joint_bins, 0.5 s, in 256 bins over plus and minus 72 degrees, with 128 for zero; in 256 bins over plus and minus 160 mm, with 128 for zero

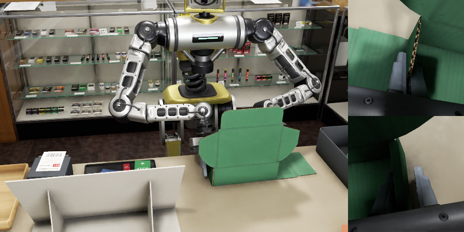R joints 40 25 -73 109 15 -86 68, 437 -56 30, 54 1 -84, 8 -100 4, 24. L joints 22 43 -57 118 7 -75 66, 433 172 23, 62 2 -78, 3 -100 0, 2. Torso joints 444. Base. Camera 1477 -344 818, -87 14 -47, 15 99 0

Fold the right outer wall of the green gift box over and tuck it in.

128 128 128 128 128 128 128 57 128 128 128 128 128 128 128 0 128 128 128 128
